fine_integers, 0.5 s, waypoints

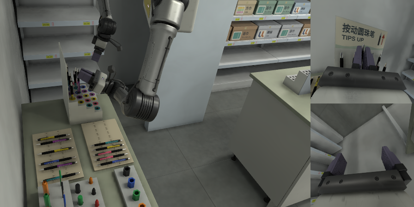R 303 -220 143, 31 -4 -95, 13 99 0, 94. L 354 127 227, 90 -11 43, -12 -99 0, 8. Base. Camera 249 1186 871, -17 -79 -59, -98 12 12
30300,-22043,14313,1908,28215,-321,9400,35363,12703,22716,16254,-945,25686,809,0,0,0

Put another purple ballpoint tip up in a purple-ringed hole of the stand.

30294,-22043,14310,1909,28217,-316,9400,35368,12713,20514,16296,-928,25657,9,1,-6,1
